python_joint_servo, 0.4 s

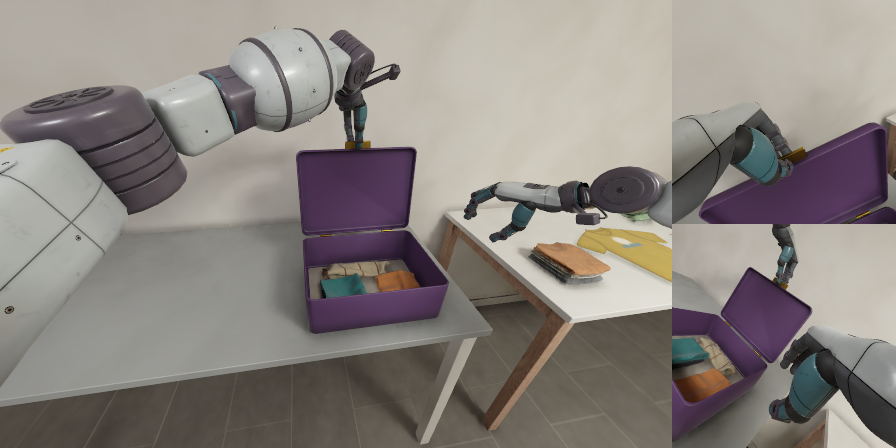R joints 103 88 -72 107 103 -32 -15, 728 -472 1064, 37 18 -91, 82 41 41, 60, tips 21 18 153, 30 98 155, 6 98 155. L joints 132 3 -83 54 64 -68 58, 981 -181 1231, 16 -18 -97, -99 0 -16, 3, tips 22 -45 152, 29 -69 154, 6 -69 154. Torso joints 407. Base. Head -8 30. Camera 236 -12 1383, 86 -12 -50, -14 -99 0
right.servo_j([1.804, 1.530, -1.254, 1.862, 1.796, -0.554, -0.258])
right.gripper.move(0.060)
right.move_thumb(0.021, 0.018, 0.153)
right.move_index(0.030, 0.098, 0.155)
right.move_middle(0.006, 0.098, 0.155)
left.servo_j([2.310, 0.047, -1.449, 0.944, 1.119, -1.188, 1.016])
left.gripper.move(0.003)
left.move_thumb(0.022, -0.045, 0.152)
left.move_index(0.029, -0.069, 0.154)
left.move_middle(0.006, -0.069, 0.154)
torso.move(0.407)
base.move(0.000, 0.000, 0.000)
head.move(-0.138, 0.524)

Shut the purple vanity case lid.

right.servo_j([1.804, 1.530, -1.254, 1.863, 1.794, -0.555, -0.256])
right.move_thumb(0.022, 0.018, 0.153)
right.move_middle(0.006, 0.099, 0.155)
left.servo_j([2.310, 0.083, -1.455, 1.032, 1.084, -1.187, 1.068])
left.gripper.move(0.000)
left.move_thumb(0.023, -0.049, 0.151)
left.move_index(0.029, -0.063, 0.152)
left.move_middle(0.006, -0.067, 0.153)
head.move(-0.140, 0.524)
